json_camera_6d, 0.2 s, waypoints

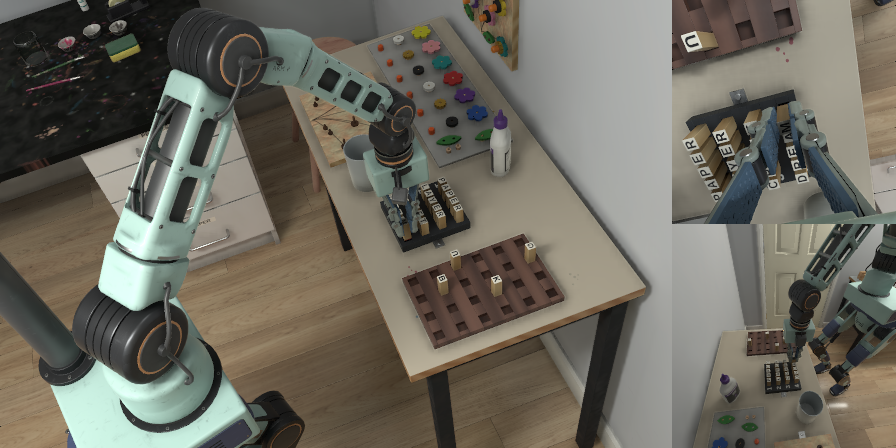R 127 -1 1358, 17 63 76, -94 33 -7, 13. Base. Camera 1126, -17 -62 -76
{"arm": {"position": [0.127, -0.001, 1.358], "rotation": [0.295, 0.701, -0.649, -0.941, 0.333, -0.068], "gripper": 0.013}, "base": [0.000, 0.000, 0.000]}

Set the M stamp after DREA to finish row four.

{"arm": {"position": [0.128, 0.002, 1.363], "rotation": [0.297, 0.701, -0.648, -0.940, 0.334, -0.070], "gripper": 0.007}, "base": [0.000, 0.000, 0.000]}
